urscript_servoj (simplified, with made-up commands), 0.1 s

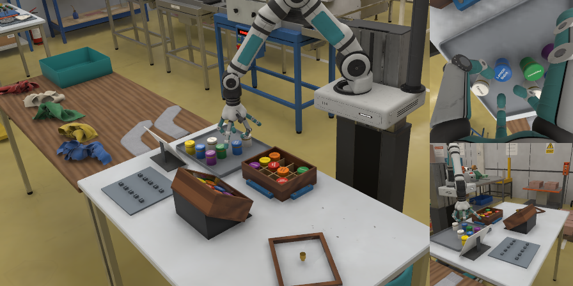R joints 44 30 116 0 34 38, 401 -323 85, 0 0 -100, 15 -99 0, 46, tips 0 -31 133, 112 -37 129, 18 25 133, -18 25 133, -113 -37 129. Torso joints 758. Base. Camera 1601 1039 1044, -55 -69 -48, -74 66 -10
servoj([0.7596, 0.5267, 2.0210, 0.0029, 0.5958, 0.6604])
rq_move(181)
set_thumb([0.000, -0.031, 0.133])
set_index([0.112, -0.037, 0.129])
set_middle([0.018, 0.025, 0.133])
set_ring([-0.018, 0.025, 0.133])
set_little([-0.113, -0.037, 0.129])
set_torso([0.758])
set_base([0.000, 0.000, 0.0000])

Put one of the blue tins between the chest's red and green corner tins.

servoj([0.7571, 0.5477, 2.0170, 0.0033, 0.5793, 0.6625])
set_index([0.112, -0.036, 0.130])
set_middle([0.019, 0.025, 0.132])
set_little([-0.112, -0.036, 0.129])
set_base([0.000, 0.000, 0.0001])
